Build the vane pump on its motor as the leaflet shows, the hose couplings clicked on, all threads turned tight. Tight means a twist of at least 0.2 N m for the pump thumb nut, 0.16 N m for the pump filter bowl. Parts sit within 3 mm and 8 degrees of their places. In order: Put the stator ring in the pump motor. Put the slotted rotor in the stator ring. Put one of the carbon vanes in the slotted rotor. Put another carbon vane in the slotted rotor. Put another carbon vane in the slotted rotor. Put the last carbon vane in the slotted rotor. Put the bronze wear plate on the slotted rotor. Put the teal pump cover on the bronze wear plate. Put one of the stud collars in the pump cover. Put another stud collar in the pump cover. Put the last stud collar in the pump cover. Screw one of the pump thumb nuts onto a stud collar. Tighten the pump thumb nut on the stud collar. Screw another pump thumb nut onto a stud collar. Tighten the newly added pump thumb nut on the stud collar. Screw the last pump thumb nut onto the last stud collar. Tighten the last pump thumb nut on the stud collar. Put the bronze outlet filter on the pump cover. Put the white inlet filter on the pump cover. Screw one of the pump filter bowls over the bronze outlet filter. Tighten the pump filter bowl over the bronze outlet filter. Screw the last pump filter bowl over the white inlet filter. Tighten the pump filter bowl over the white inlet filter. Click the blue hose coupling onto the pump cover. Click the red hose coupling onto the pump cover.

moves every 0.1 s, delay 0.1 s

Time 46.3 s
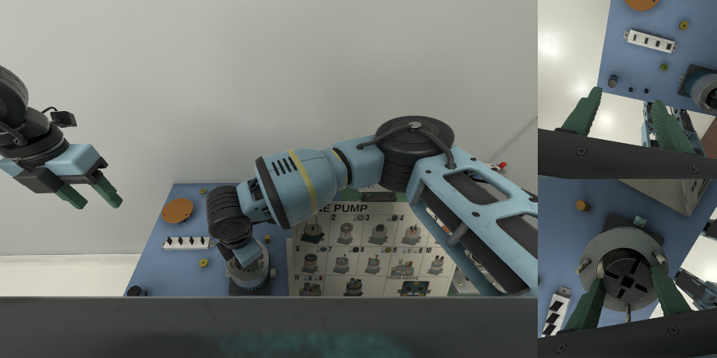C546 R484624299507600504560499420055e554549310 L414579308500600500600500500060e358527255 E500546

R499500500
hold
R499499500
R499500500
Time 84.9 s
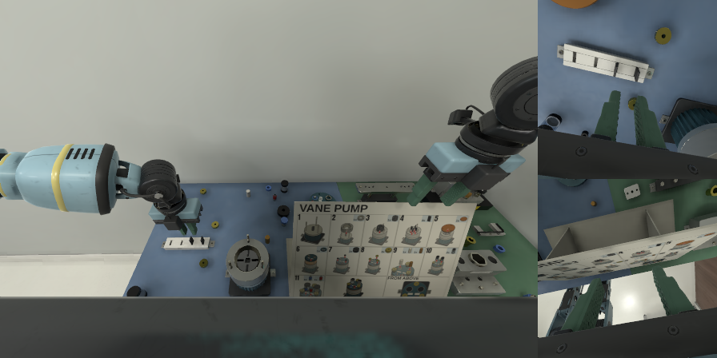C546 R579578309500600500600500500059e637539260 L438633322500600500600500500018e377544289 E500546

L495518504
hold
L500500500
hold
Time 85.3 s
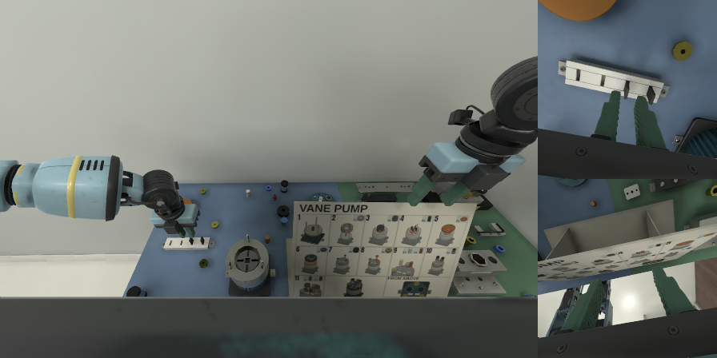C546 R579578309500600500600500500059e637539260 L436640324500600500600500500018e378546289 E500546

hold
L500505500500501501500
L500510499
L500513499500501500500
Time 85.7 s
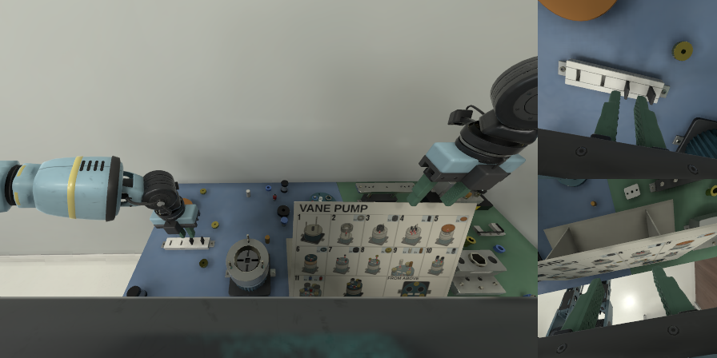C546 R579578309500600500600500500059e637539260 L436641324499600500600501499018e378547290 E500546

L500512500
L500509500
L500506500
hold
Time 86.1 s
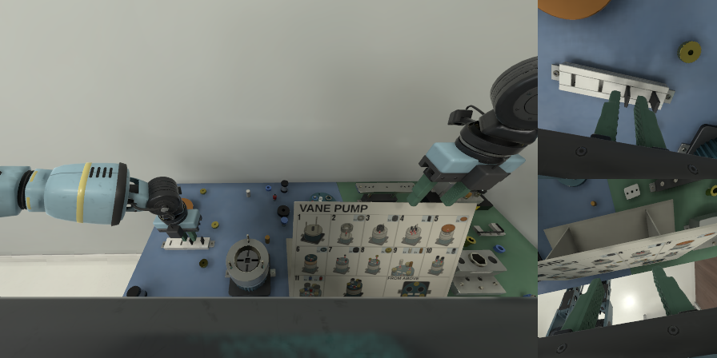C546 R579578309500600500600500500059e637539260 L436646323500600500600500498018e379550290 E500546

hold
L500500500500500500482
hold
hold
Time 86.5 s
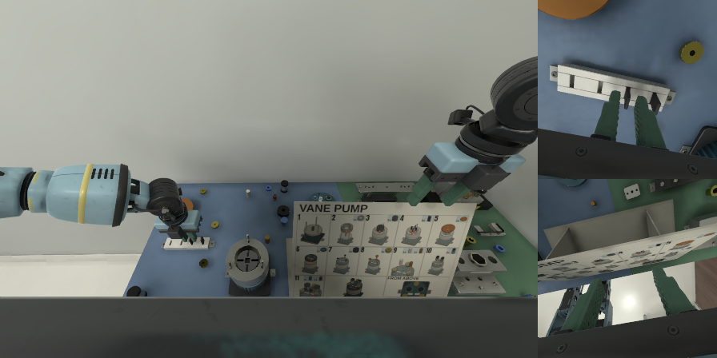C546 R579578309500600500600500500059e637539260 L436646323500600500600500498014e379550290 E500546

hold
hold
hold
L500483500
L501468500500498500500
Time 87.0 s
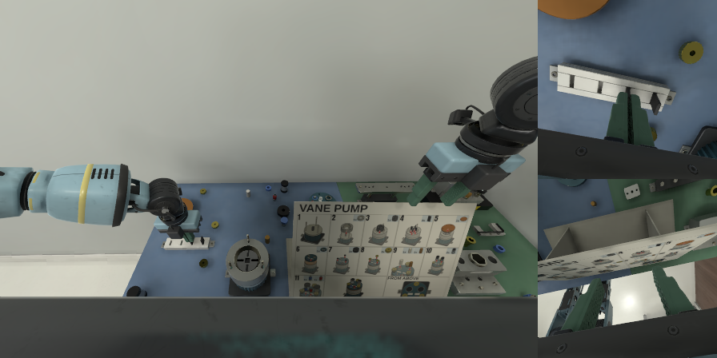C546 R579578309500600500600500500059e637539260 L435646323500600500600500498002e378548290 E500546

L503466499499491500500
L504472497499484500500
L508475495500482500500e499487498
L511477494500482500500e502487500
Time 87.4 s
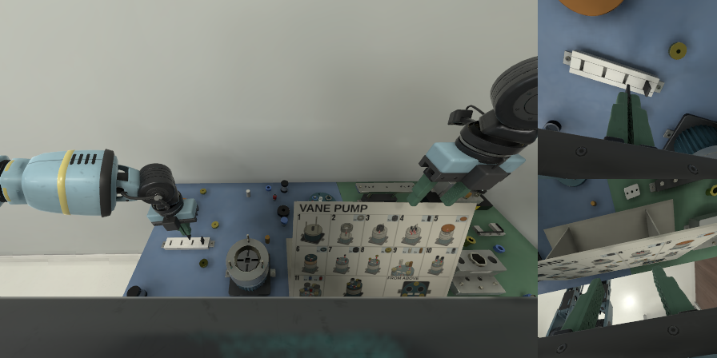C546 R579578309500600500600500500059e637539260 L437632323500600500599500515002e376542288 E500546

L514479493499481500500e503489502
L516480491499481500500
L517482490500482500500
L518482491500482500500
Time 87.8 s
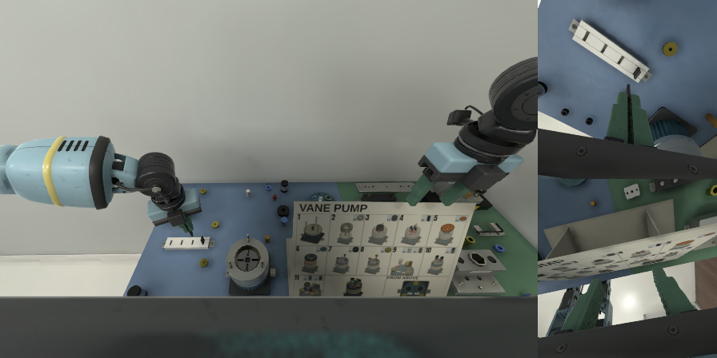C546 R579579309500600500600500500059e637539260 L442624320499600500592501539002e378539289 E500546

L519485489499481500500
L520485489500481500500
L520486489500481500500
L521487489500481500500
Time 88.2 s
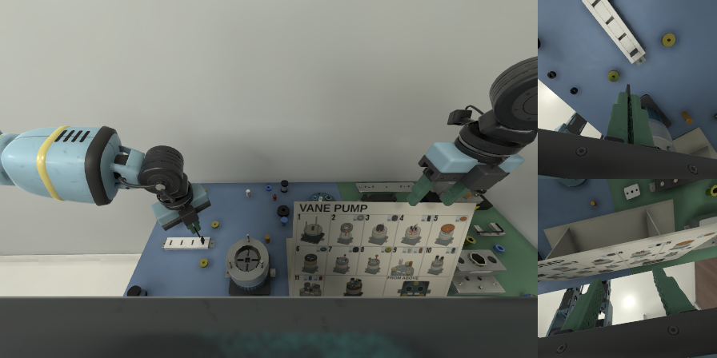C546 R579578309500600500600500500059e637539260 L451616315499600500575500566002e382535292 E500546

L521488488499481500500e514490509
L522488488499482499500
L522489488500482499500
L522491488500481500500
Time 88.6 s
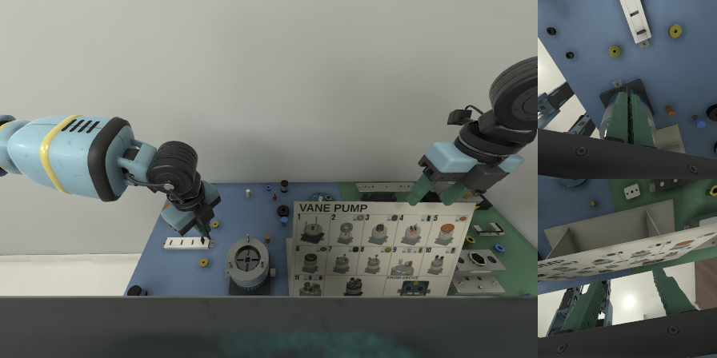C546 R579579309500600500600500500059e637539260 L461610310500600500554500584002e389532297 E500546

L522491488500481500500
L522491488499481500500
L523493488499481500500
L523495488500482500500
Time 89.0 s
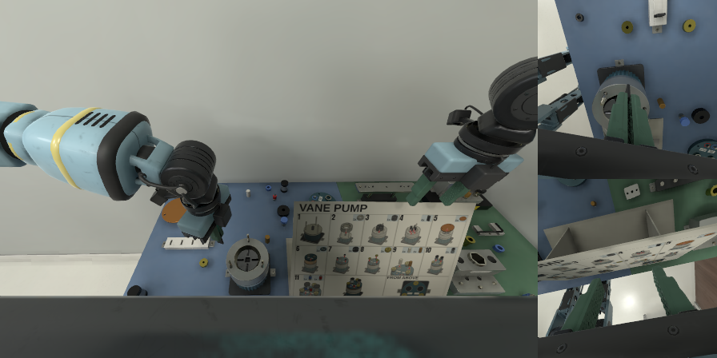C546 R579579309500600500600500500059e637539260 L469607305500600500531500595002e395530300 E500546

L521502488500482500500e522496510
L518510490500483500500e521501510
L510524494500489500500e515511509
L503532498
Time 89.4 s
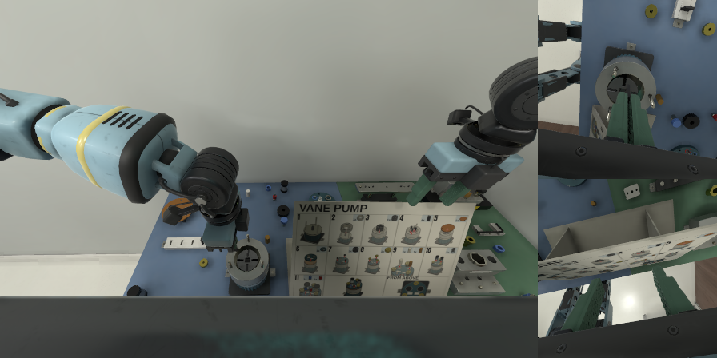C546 R579578309500600500600500500059e637539260 L478608299499600500504500600002e404528304 E500546

L500523500
hold
hold
hold
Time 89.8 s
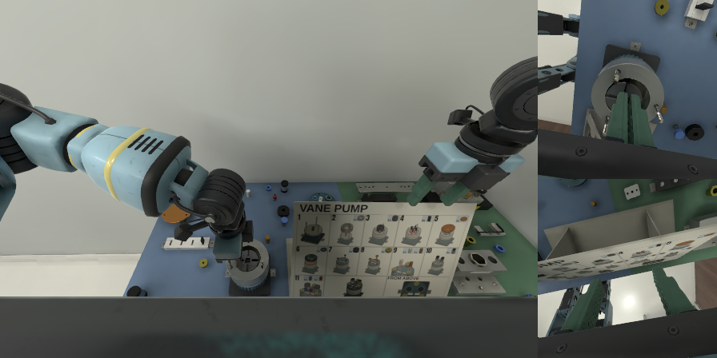C546 R579578309500600500600500500059e637539260 L479617299500600500501500600002e407534306 E500546

hold
L500501500
L501502500
L501504500500501500500
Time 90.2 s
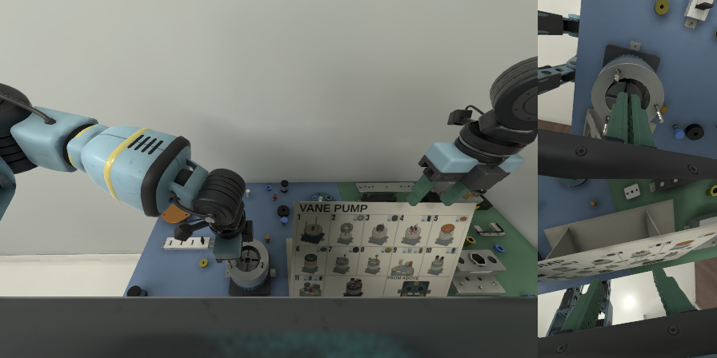C546 R579578309500600500600500500059e637539260 L479617299500600500501500600002e407534306 E500546

L500505500
L500506500
L500506500
L500505500
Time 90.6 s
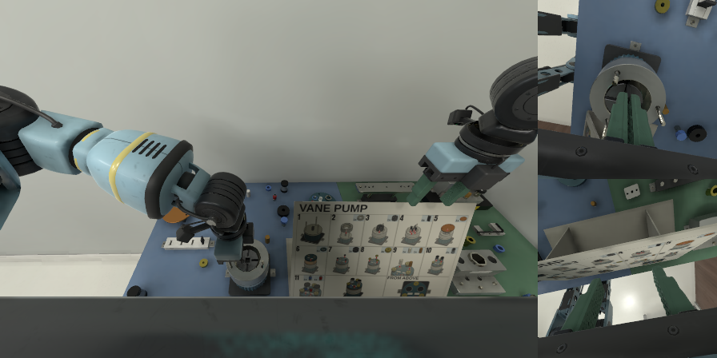C546 R579578309500600500600500500059e637539260 L479620299500600500502500600002e408536307 E500546

L500505500
L500506500
L500506500
L500506500
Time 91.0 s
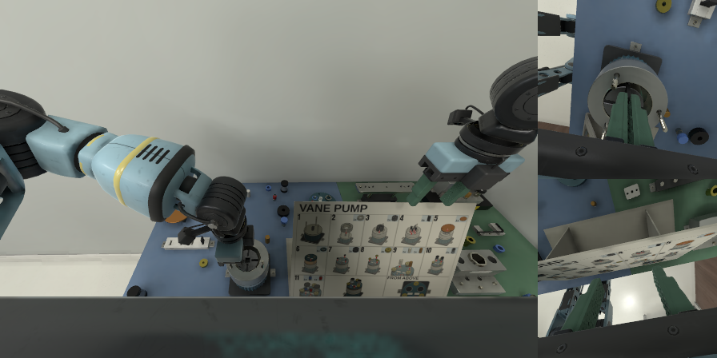C546 R579578309500600500600500500059e637539260 L479622299500600500502500600002e408537307 E500546

L500506500
L500505500
L500505500
L500506500
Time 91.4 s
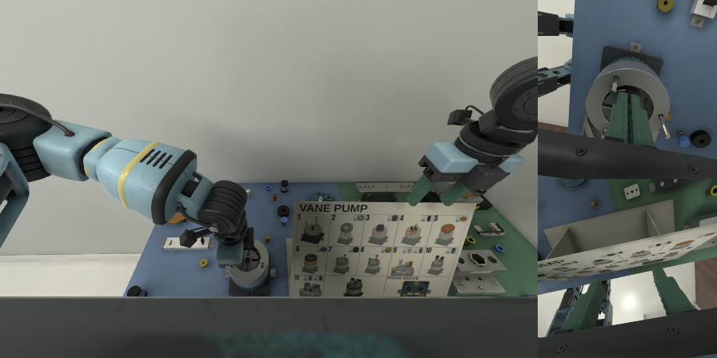C546 R579578309500600500600500500059e637539260 L479624299500600500502500600002e408539307 E500546

L500506500
L500505500
hold
hold
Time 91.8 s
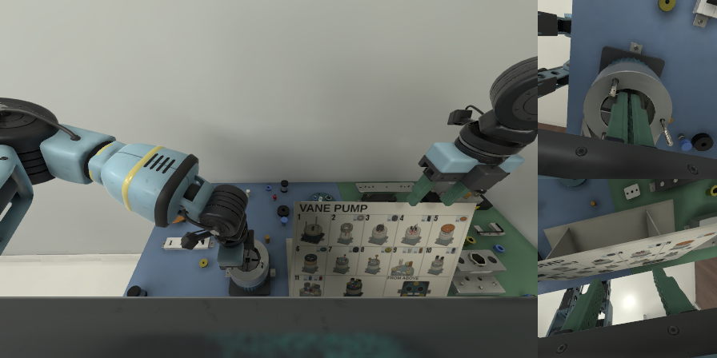C546 R579578309500600500600500500059e637539260 L479626299500600500502500600002e408540307 E500546

L500500500500500501511
hold
hold
hold
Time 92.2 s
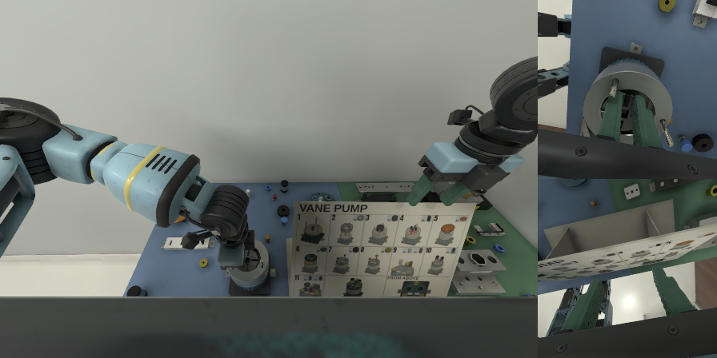C546 R579578309500600500600500500059e637539260 L479626299499600500502500600013e409540308 E500546

L500499500
L500488500
L500472500
L498468501500504499500e492477494
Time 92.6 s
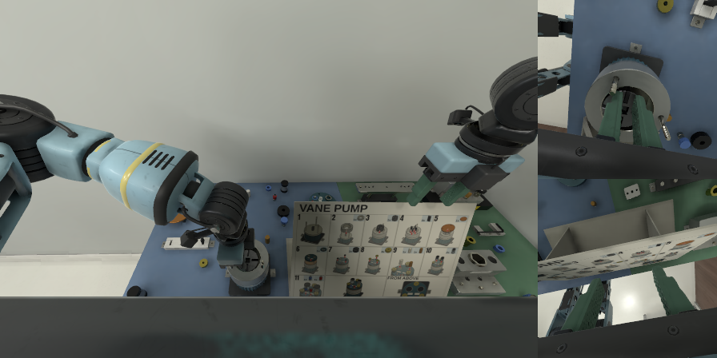C546 R579578309500600500600500500059e637539260 L479620299499600500502500600013e408537307 E500546

L494473504500510499500
L489485507500514500500
L485496510500517500505
L484503512500518500500
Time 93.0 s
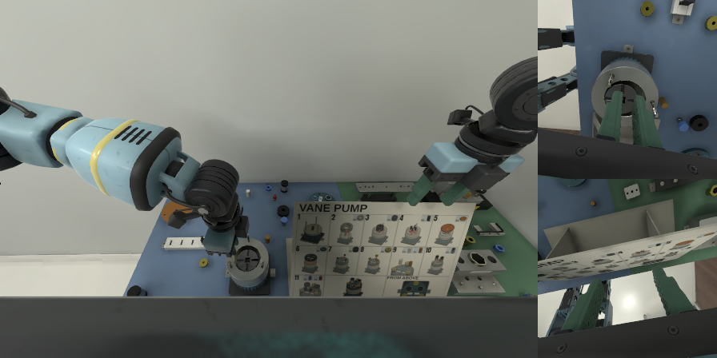C546 R579578309500600500600500500059e637539260 L475613302500600500521500598018e402532304 E500546

L484506512500518500500
L484507512500518500500
L483508511500518500500
L484508511500518500500e488502494
